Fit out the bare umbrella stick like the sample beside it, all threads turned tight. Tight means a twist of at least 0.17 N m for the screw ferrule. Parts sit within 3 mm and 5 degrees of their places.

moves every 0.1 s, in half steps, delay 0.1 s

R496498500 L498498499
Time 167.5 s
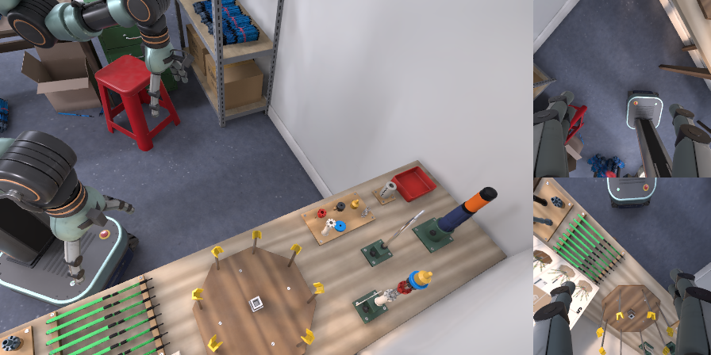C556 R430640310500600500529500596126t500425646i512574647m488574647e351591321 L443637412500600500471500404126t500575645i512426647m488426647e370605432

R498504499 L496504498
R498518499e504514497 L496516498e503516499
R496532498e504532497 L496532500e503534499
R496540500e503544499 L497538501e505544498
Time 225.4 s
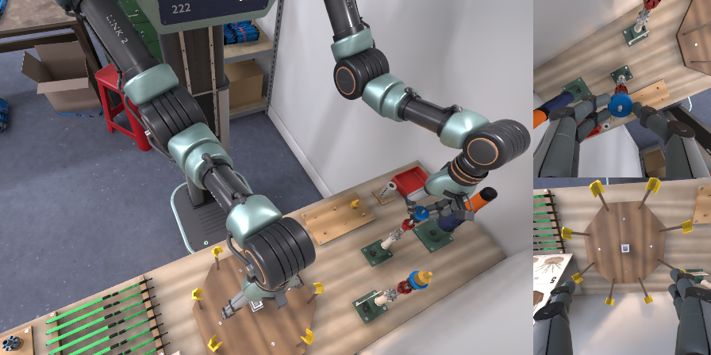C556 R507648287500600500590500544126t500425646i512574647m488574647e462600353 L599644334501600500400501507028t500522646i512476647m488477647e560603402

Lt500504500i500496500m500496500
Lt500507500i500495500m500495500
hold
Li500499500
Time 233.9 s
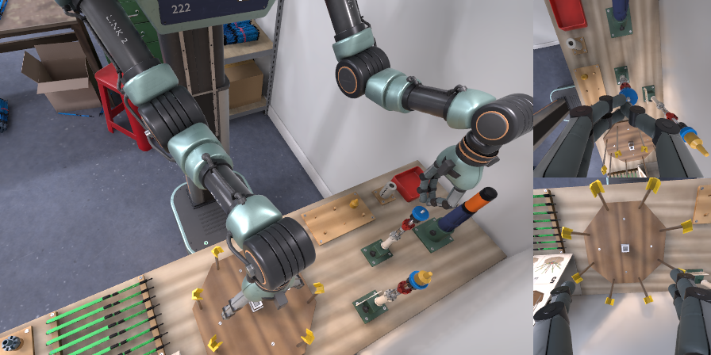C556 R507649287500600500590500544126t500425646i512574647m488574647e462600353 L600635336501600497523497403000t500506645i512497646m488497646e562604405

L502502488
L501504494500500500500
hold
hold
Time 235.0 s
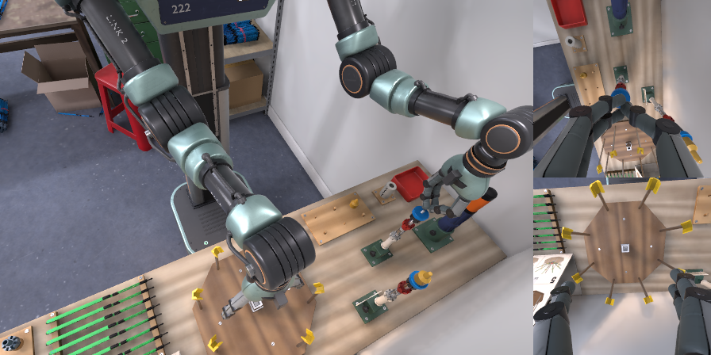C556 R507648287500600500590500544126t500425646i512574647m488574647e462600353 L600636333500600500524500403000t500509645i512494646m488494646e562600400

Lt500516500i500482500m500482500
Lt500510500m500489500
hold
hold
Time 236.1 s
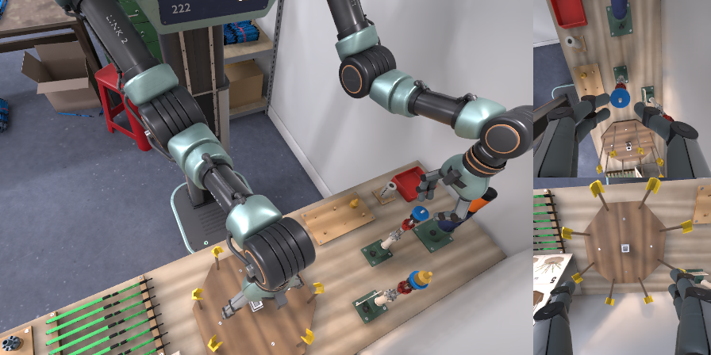C556 R507649287500600500590500544126t500425646i512574647m488574647e462600353 L600635333501600498524498403032t500525646i512476646m488476647e561601400

L440516522492524494500
L452530531500534496500
L469536533504538497500
L484538534505538498500
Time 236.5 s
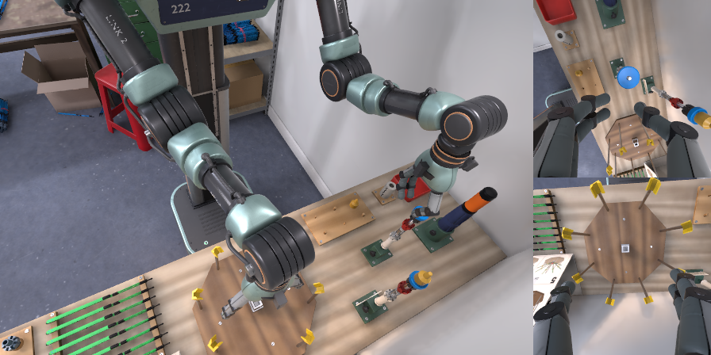C556 R507648287500600500590500544126t500425646i512574647m488574647e462600353 L588639337504600492506491401032t500525646i512476646m488476647e552612409

L490538536504538500500
L492534532504540500500
L492532532504540500500
L494530528504538500500
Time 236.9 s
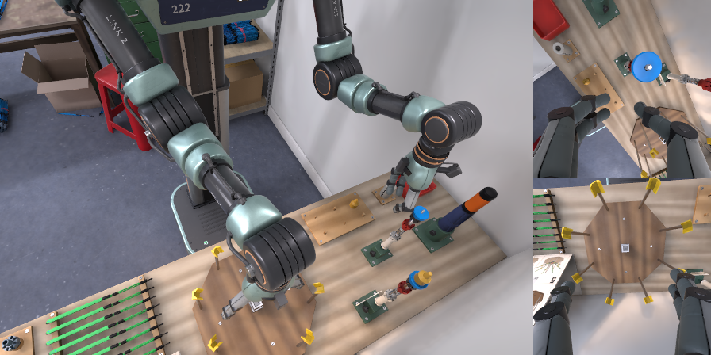C556 R507648287500600500590500544126t500425646i512574647m488574647e462600353 L586647344503600494478495403032t500525646i512476646m488476647e551616415

L496530529505538498500
L497530528504538500500
L497530528504540500500
L497530528503540499500
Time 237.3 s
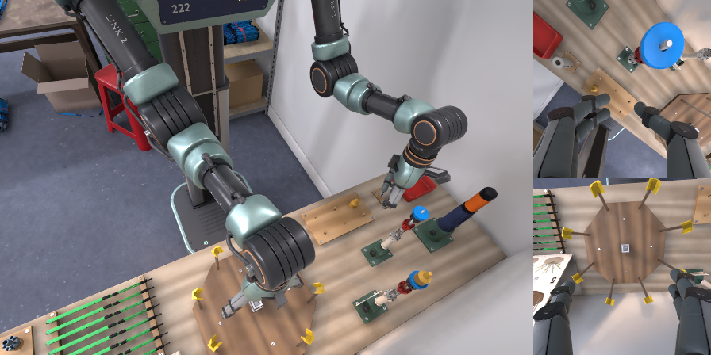C556 R507649287500600500590500544126t500425646i512574647m488574647e462600353 L586654349501600497453498412032t500525646i512476646m488476647e550618420

L497530528503540499500
L497530528502538501500
L497528526502538501500
L499528527503540499500
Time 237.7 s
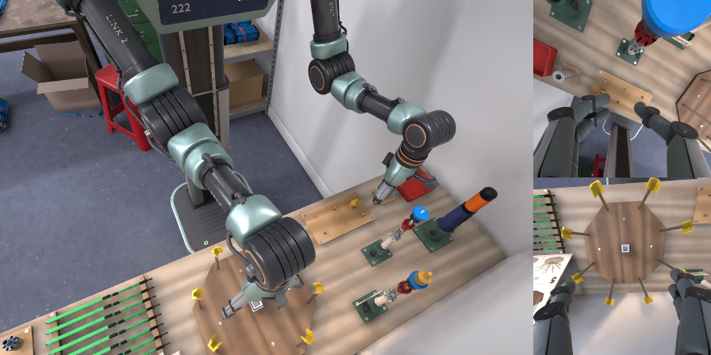C556 R507648287500600500590500544126t500425646i512574647m488574647e462600353 L585660354501600498432499426032t500525646i512476646m488476647e550620425

L499528527503540499500
L500530525502538501500
L497532526500538500500
L499532527500540500500
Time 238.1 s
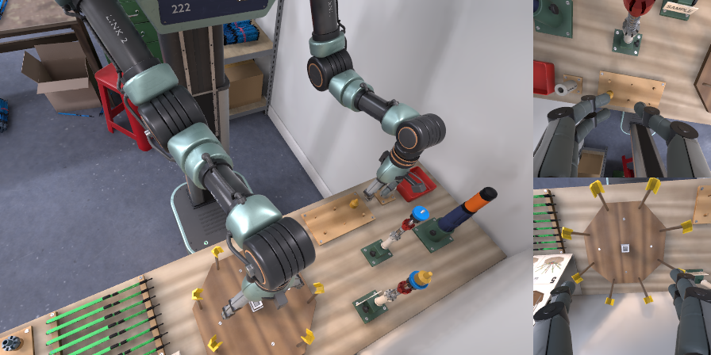C556 R507649287500600500590500544126t500425646i512574647m488574647e462600353 L586667360500600500413500451032t500525646i512476646m488476647e550622431

L499532527500540500500
L499532527500540500500
L499534527500538500500
L502536526501538498500
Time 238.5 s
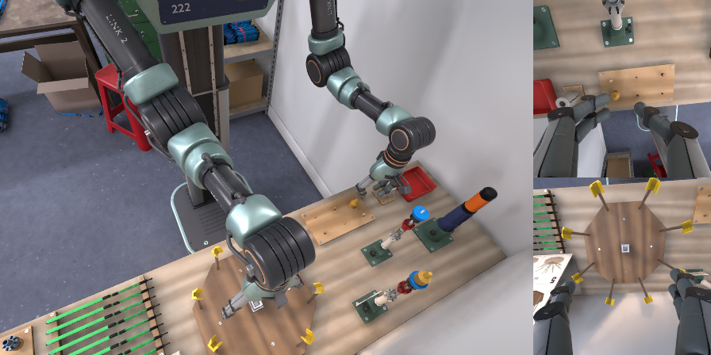C556 R507648287500600500590500544126t500425646i512574647m488574647e462600353 L586674365500600500403500478032t500525646i512476646m488476647e550623437

L501540528501540498500
L501542528500540500500
L501546528500538500500
L501546523500534500500
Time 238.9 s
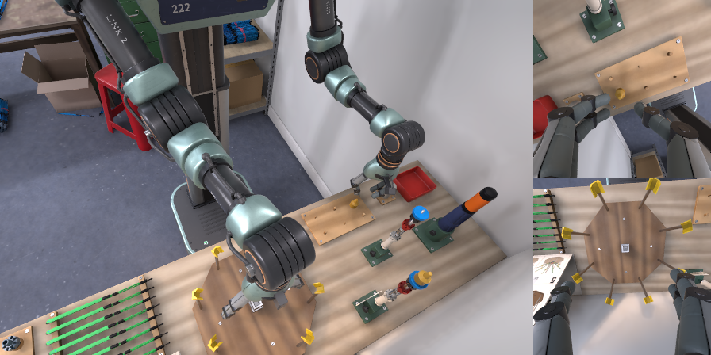C556 R507649287500600500590500544126t500425646i512574647m488574647e462600353 L587683370500600500400500506032t500525646i512476646m488476647e549623442

L500544521500528500500
L500538513500520500500
L499528506
L498518504
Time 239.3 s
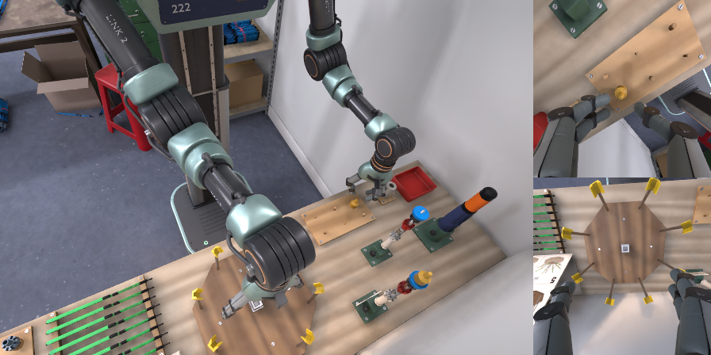C556 R507648287500600500590500544126t500425646i512574647m488574647e462600353 L587691374500600500403500523032t500525646i512476646m488476647e549623443

L497508501498500499500
L497502501
hold
hold
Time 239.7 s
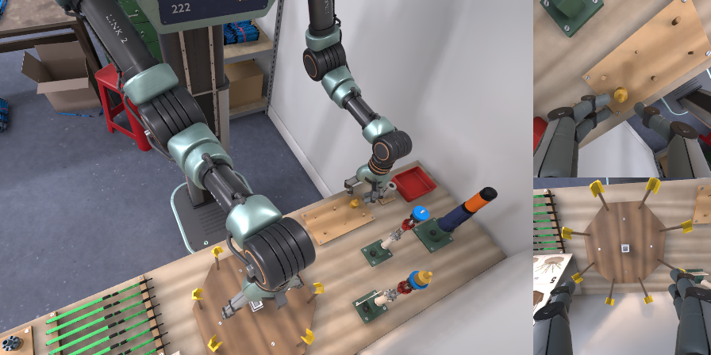C556 R507648287500600500590500544126t500425646i512574647m488574647e462600353 L587694374500600500403500524032t500525646i512476646m488476647e548624443

hold
L499520502
L500544500502500501500t500498500i500502500m500502500
L497554501t500496499
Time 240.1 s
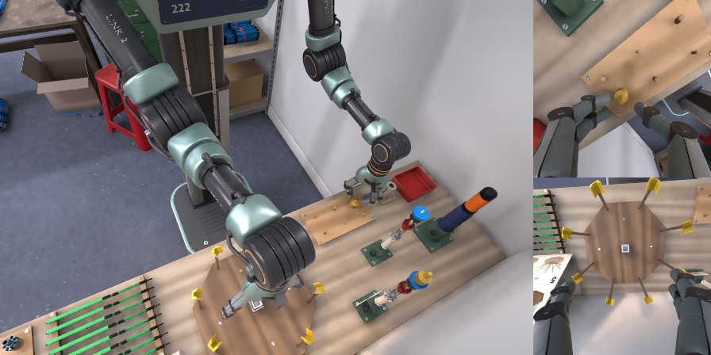C556 R507648287500600500590500544126t500425646i512574647m488574647e462600353 L587697374500600500403500524032t500525646i512476646m488476647e548624443

L498546499t500496500i500502500m500503500
L497530501t500495500i500504500m500505500
L499512502t500496500i500504500m500505500
Lt500495500i500504500m500505500
